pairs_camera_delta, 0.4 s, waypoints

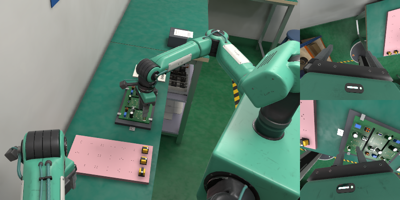R -30 44 1238, -11 75 66, -36 -65 67, 39. L -235 253 730, -11 75 65, 49 -53 69, 110. Camera 915, 11 -75 -65

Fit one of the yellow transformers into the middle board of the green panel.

R: position x=+12 y=+78 z=-88 rotation rx=+4.7 ry=-32.6 rz=-28.6 | L: position x=+0 y=+0 z=+0 rotation rx=+0.0 ry=+0.0 rz=+0.1
